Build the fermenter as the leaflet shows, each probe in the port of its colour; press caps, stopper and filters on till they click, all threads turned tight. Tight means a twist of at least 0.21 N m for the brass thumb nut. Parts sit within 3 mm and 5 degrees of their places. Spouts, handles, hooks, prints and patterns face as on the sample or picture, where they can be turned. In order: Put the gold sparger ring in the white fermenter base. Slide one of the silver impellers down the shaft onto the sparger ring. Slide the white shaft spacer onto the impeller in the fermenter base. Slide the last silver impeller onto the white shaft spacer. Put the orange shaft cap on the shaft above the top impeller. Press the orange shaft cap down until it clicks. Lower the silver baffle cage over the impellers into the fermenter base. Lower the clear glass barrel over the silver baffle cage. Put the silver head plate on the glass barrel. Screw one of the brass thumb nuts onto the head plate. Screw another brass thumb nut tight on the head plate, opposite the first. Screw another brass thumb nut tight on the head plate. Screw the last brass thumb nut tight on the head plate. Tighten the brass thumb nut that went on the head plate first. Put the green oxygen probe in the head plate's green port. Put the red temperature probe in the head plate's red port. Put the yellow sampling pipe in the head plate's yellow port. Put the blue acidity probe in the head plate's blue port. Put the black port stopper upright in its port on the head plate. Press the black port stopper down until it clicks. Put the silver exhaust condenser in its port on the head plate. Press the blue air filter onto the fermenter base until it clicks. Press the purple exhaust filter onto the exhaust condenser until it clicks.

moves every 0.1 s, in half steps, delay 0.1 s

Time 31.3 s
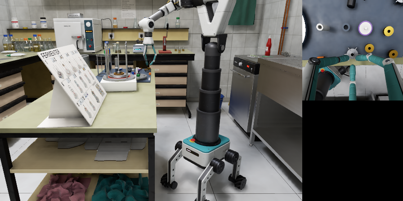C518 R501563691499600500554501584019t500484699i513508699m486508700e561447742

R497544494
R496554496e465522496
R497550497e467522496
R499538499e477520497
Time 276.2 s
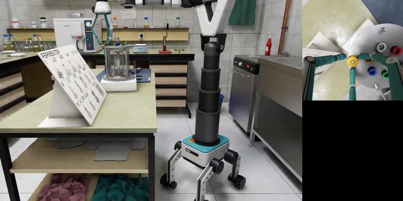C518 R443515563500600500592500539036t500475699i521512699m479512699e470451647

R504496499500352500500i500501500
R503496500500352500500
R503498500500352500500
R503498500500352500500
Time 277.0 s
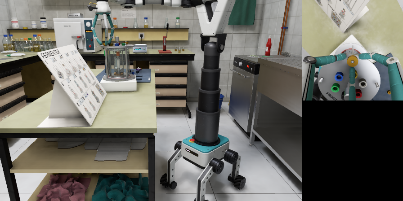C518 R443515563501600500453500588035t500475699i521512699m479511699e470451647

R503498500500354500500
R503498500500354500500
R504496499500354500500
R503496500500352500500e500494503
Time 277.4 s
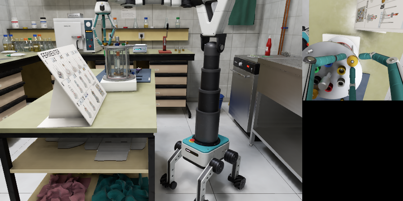C518 R443515563500600501403500526036t500475699i521512699m479512700e470451647

R503496500500360500500
R503496500500374500500
R503496500500400500500
R503498500500428500500
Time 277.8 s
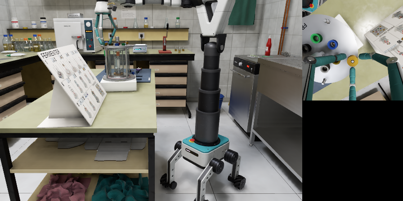C518 R442515563500600500413500450036t500475699i521512699m479512700e470450647

R503498500500454500500t500505500i496497500m505497500
hold
Rt500505500m505497500
Rt500505500i496498500m504498500
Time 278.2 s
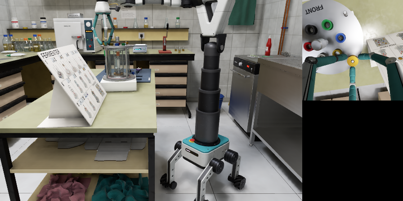C518 R442515563500600500435500424028t500479699i518510699m482510700e470450647

Rt500503499i495498499m505497498
Rt500507497i490494496m510494496
Rt500511496i485491494m515491494
Rt500512496i484491494m515491494
R506496500500506500500
R506496500500516500500m515492494
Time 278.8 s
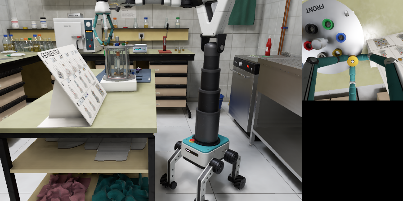C518 R442515563500600500436500424022t500482699i516509699m486508699e470450647

R504496499500536500500
R504496499500562500500m515491494
R504496499500590500500
R504496499500616500500
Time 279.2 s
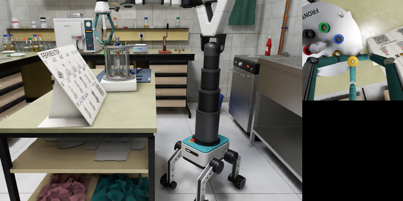C518 R442515563500600500424500435022t500482698i516509699m486508699e470450647

R504496499500632500500
R504496499500642500500
R504496499500646500500
R504496499501648501500i484491494m516490494e500498500
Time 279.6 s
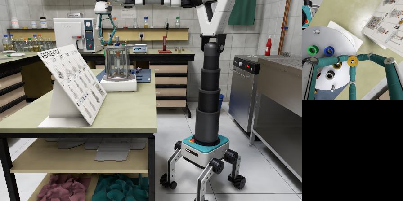C518 R443515563501600500400501497022t500482698i516509699m486508699e470450647

R503496500501648501500t500513496i482490493m518489493
R501496499501648501500t500515495i480488492m520488492
R501496499499648501500t500511497i485492494m514491494
R501496499499648501500t500512496i483491493m517490493
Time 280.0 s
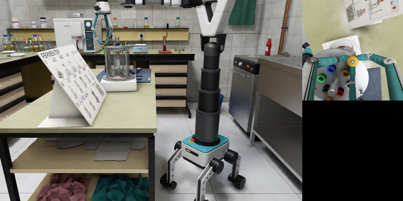C518 R443515563501600501430500572022t500482698i515509699m486508699e470450647

R503496500499648501500t500514496i481489493m519488492
R503496500500648500500t500516495i480488492m522487491
R503496500500648500500
R501496499500648500500
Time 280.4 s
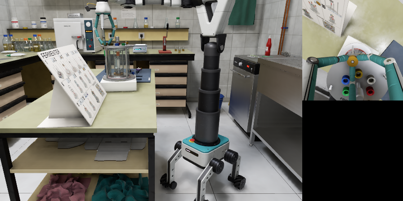C518 R443515563500600500505500600021t500483698i515509699m485508699e470451647

R503496500501648501500e500498500
R503496500501648501500
R503496500500648500500
R501496501500648500500i479487491
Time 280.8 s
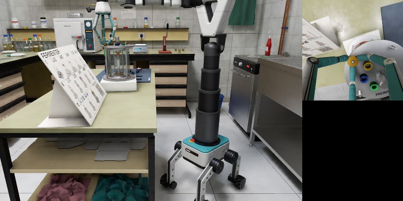C518 R443515563500600500577500564021t500483698i515509699m485508699e470451647

R501496501500648500500
R501496501500648500500
R503496500500648500500
R503496500500648500500
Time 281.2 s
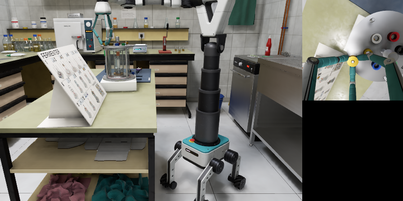C518 R443515563500600500599500487021t500483698i515509699m486508699e470451647

R503496500500648500500
R503496500500648500500e500500500
R504496501500640500500
R504496501500626500500
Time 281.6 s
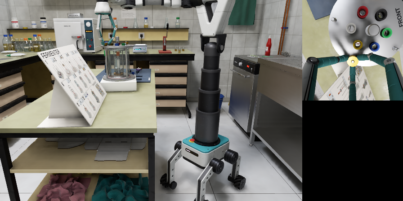C518 R442515563500600500558500418021t500483698i516509699m486508699e470452647

R504496501500600500500
R503496500500572500500
R503496500500546500500
hold
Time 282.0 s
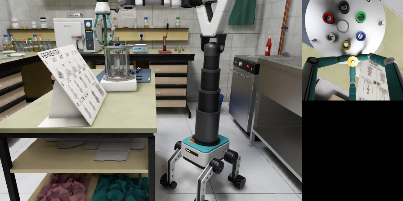C518 R442515563500600500500500400021t500483698i516509699m486508699e470452647

hold
hold
hold
hold
hold
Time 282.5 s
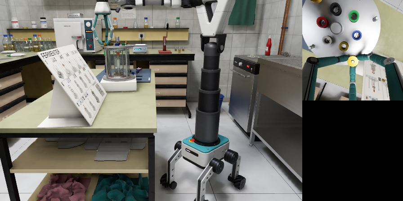C518 R442515563500600500490500401024t500482699i517509699m485509699e470452647

Rt500511497i483491494m516490494
Rt500504499i494497498m505497498
Rt500499500i501500500m499500500
Rt500499500i501501500m499501500
Rt500498500i501501500m499501500
Rt500498500i501501500m498501500
Rt500497500i503501500m497501500
Rt500498500i502501500
Rt500498500i502501500m497502500
Ri501501500m497502500
R506498500500498500500t500498500
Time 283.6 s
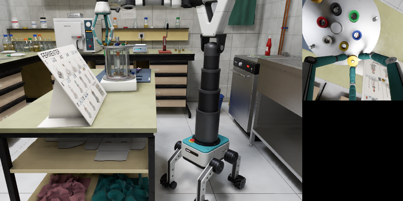C518 R442515563500600500489500401032t500478699i520511699m481511699e470452647

R506498500500490500500
R504498501500476500500t500499501
R503498500500452500500
R503498500501424501500
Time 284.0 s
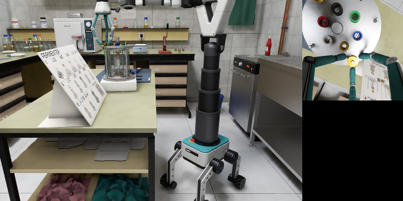C518 R443515563500600500494500400035t500476699i521512699m479512699e470452647

R503498500501396501500
R504496499501374501500
R503496500500362500500
R503496500500356500500
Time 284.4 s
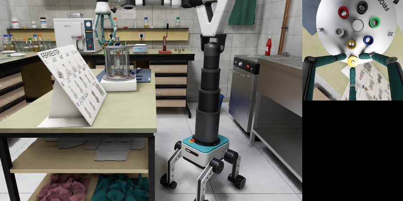C518 R442515563500600500543500410036t500476700i521512699m479512699e470452647

R503498500500354500500e500496503
R503498500500352500500
R504496499500352500500
R504498501500352500500
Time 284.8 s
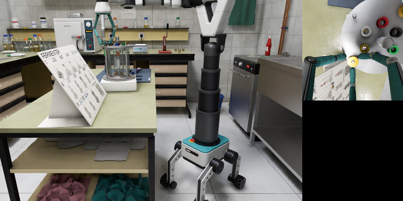C518 R442515563500600500595500469035t500476700i520512699m479512699e470451647

R504498501500352500500i502500501
R503498500500352500500
R504498499500352500500
R504498499500352500500
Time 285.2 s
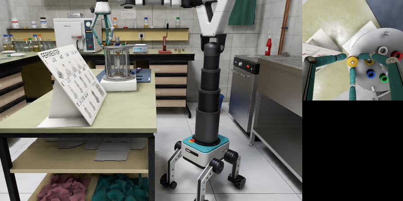C518 R442515563500600500587500549036t500476700i521512700m479512699e470451647

R504498499500352500500
R503496500499352501500
R503496500499352501500
R503496500500352500500e500492503
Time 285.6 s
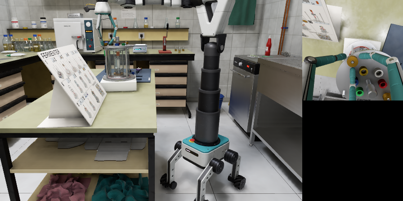C518 R443515563500600500523500597036t500476700i522512700m479512699e470451647

R503496500500354500500
R503498500500354500500
R503498500500354500500
R504498501500352500500
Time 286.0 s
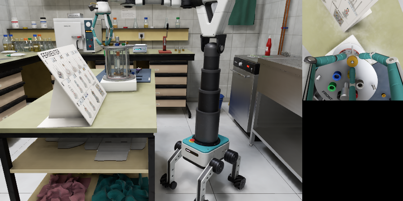C518 R442515563500600500445500583035t500476700i522512700m480511699e470450647

R504498501500352500500
R504498499500352500500
R503498500500352500500
R503496500500356500500
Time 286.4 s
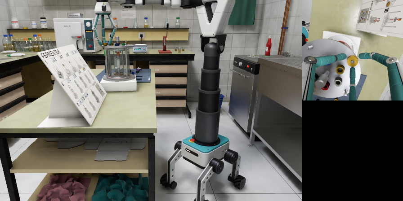C518 R443515563500600500401500516036t500476700i522512700m479512699e470450647

R503496500500368500500
R504496499500386500500
R504498499500414500500
R504498499500440500500t500504499i496498499m502499500
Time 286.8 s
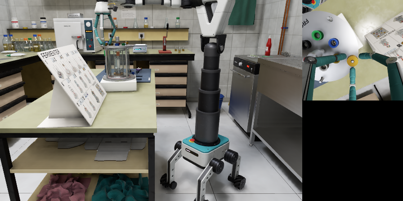C518 R442515563500600500417500444036t500476700i522512700m479512699e470450647

R503498500500466500500t500506499i494497499m504498500
Rt500505500
Rt500504500i496498500m504498500
Rt500499500i501500500m504498500
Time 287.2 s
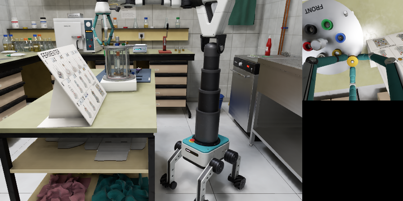C518 R443515563500600500435500424027t500480699i517510699m482510699e470450647

Rt500501500i499499500m501499500
Rt500507498i492495497m507496497
Rt500511497i487493496m511493496
R506496500500502500500t500512496i485492495m513492495
R504496499500510500500t500512496i484491494m513492495
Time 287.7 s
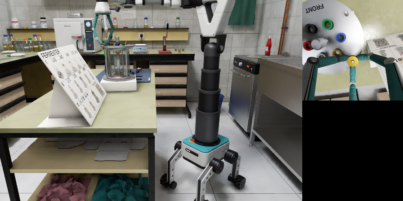C518 R442515563500600500436500424023t500482699i516509699m485509699e470450647

R503496500500524500500
R503496500500550500500
R503496500501576501500
R503496500501604501500e500496497
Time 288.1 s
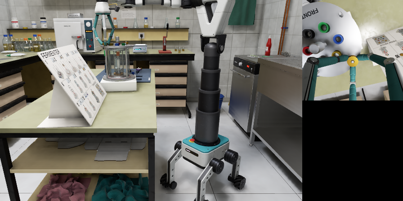C518 R443515563500600500424500435022t500482699i516509699m485509699e470450647

R504496499501624501500
R503496500500638500500
R503498500499646501500
R503496500499648501500
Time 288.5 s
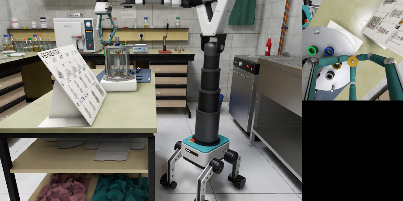C518 R443515563500600501400500497022t500482699i516509699m485509699e470450647

R503496500500648500500
R503496500500648500500
R503496500500648500500
R503496500501648501500e500500500
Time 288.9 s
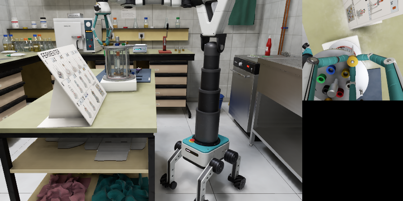C518 R443515563501600500430500572022t500482699i515509699m485509699e470451647

R503496500500648500500t500513496i483491494m516490494
R503496500500648500500t500512497i485492495m514492495
R503496500500648500500
R503498500501648501500
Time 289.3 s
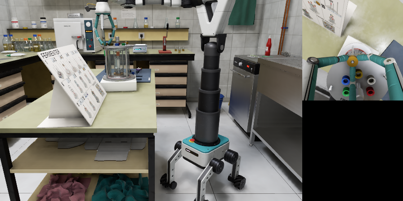C518 R443515563501600500505500600022t500482699i515509699m485509699e470451647

R503498500501648501500
R503498500501648501500t500511496e500498500
R503498500500648500500
R503496500500648500500
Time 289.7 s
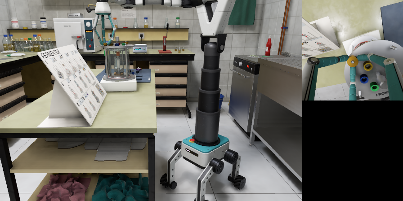C518 R443516563500600500577500564022t500483699i515509699m485509699e470451647

R503496500500648500500
R503496500500648500500
R503498500500648500500
R503498500500648500500
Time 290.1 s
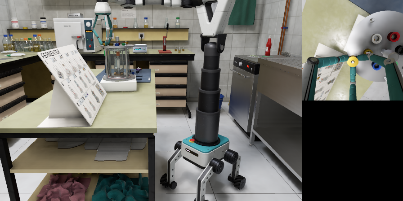C518 R443516563500600500599500487022t500483699i515509699m485509699e470451647

R504498501500648500500
R503496500501646501500
R503496500501644501500
R503496500500632500500e500500500
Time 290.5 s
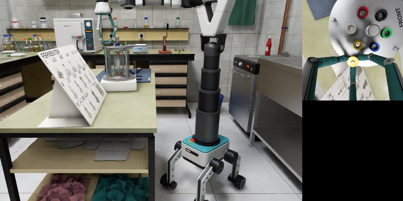C518 R442516563500600500558500418022t500483698i515509699m485510699e470452647

R503496500500616500500
R503496500500588500500
R503498500500560500500
R503498500500534500500
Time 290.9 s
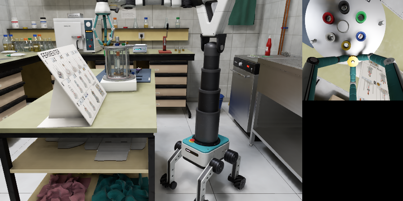C518 R442516563500600500499500400022t500483699i516509699m486509699e470452647

hold
hold
Ri484492494m513491495
hold
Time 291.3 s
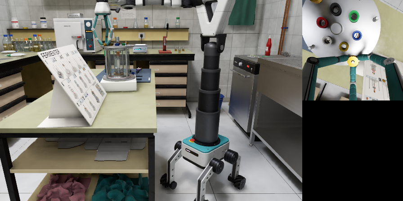C518 R442516563500600500489500401022t500483699i516509699m486509699e470452647

hold
Rt500505499i492496497m507495498
Rt500499500i500499500m501500500
Ri501500500m499501500
Rt500498500i501501500m499501500
Rt500498500i501501500m498501500
Rt500497500i502501500m498501500
R504496499i503501500m497501500
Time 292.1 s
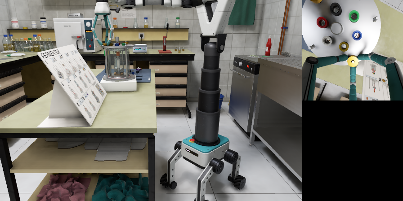C518 R442516563500600500489500401027t500480699i518511699m484510699e470452647

Rm497501500
Rt500499500i502501500
Rt500498500m498501500
R503498500500494500500
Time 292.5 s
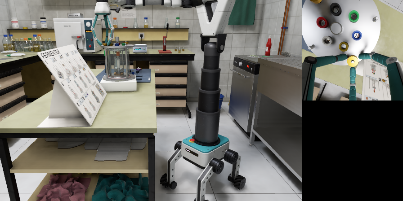C518 R442516563500600500489500401033t500478699i521512700m480512699e470452647

R503498500500482500500t500499501
R504498501500460500500
R506498500500434500500
R504496501500404500500
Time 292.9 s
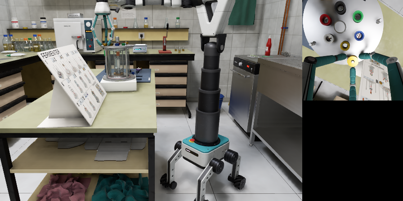C518 R442516563500600500502500400035t500476700i521512700m479512699e470452647

R503496500499378501500
R503496500499362501500
R503498500499352501500
R503498500501350501500
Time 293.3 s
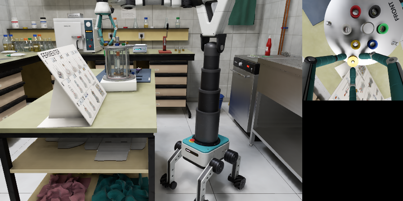C518 R442516563500600500563500422035t500476700i521512700m479512699e470452647

R504498499501348501500
R504496499500348500500
R503496500500346500500e500494503
R501496504500346500500i503497500
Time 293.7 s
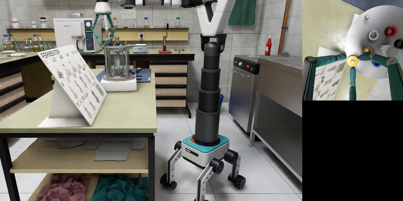C518 R443516562500600500600500496034t500476700i518513699m479512699e470452647

R503498503500346500500i504499500
R504498499500348500500i501500500
R503498497500348500500
R504498499499348501500
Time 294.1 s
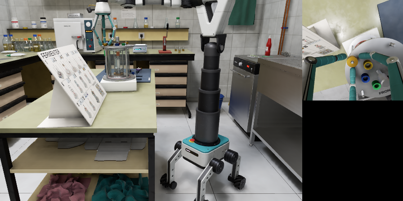C518 R443516563500600500569500573035t500476700i522511699m479512699e470451647

R503496500499348501500
R504496501500348500500
R503496500500346500500
R504498499500346500500
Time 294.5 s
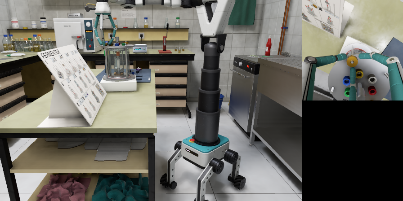C518 R442515563500600500491500600035t500476700i521512699m479512699e470451647

R503498500500346500500m499501501
R504498501500348500500m498502501e500492503
R504498501500348500500
R504496499500356500500
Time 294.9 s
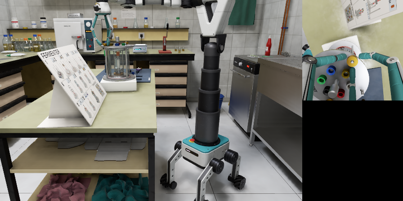C518 R443516563500600500419500558035t500476700i521512699m479512700e470451647

R504496499500368500500
R503498500500394500500
R503498500500422500500
R503498500500452500500t500506500i496498500m505497500
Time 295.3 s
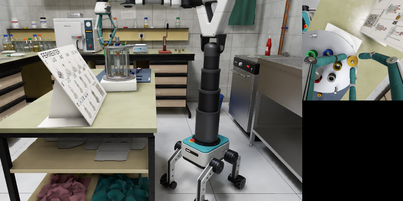C518 R442516563500600500400500492036t500476700i521512699m479512700e470450647

hold
R503498500500490500500t500506500i496498500
Rt500501500i496498501m504498500
R503498500i496498500
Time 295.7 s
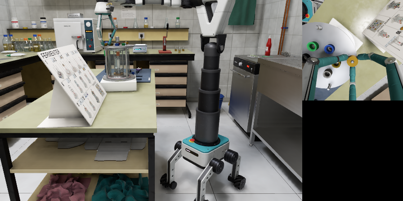C518 R443516563500600500403500476026t500481700i518510699m483510700e470450647

Rt500508498i494497498m507496498
Rt500519493i482490492m519489492
Rt500528489i471484486m530483485
R503496500500506500500t500526490i472483487
R503496500500514500500t500526490i471482486m531482485
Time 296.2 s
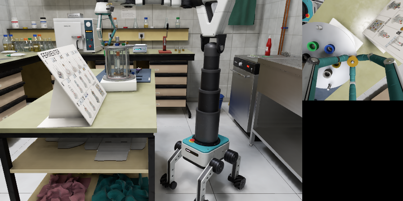C518 R443516563500600500403500476022t500483699i515509699m485509699e470450647

R503496500500534500500t500527490i469481485m532481484
R503496500500556500500t500527489i469481484m532480484
R503496500500584500500i468482484
R501496499500608500500
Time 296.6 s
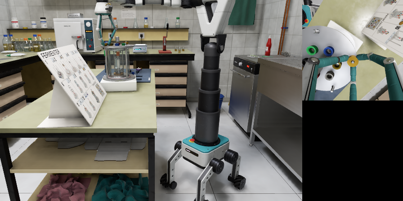C518 R443516563500600500400500491021t500483699i516507699m487510699e470450647

R501496499501626501500i466483484m530478484
R501496499501636501500
R501496499501640501500
R501496499499642501500
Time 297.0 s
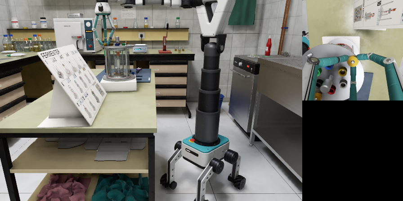C518 R443516563501600500415500552021t500483699i516507699m487510699e470451647

R503496500499642501500
R503496500499642501500i467483484m530477484
R501496501500642500500e500498503
R501496501500642500500
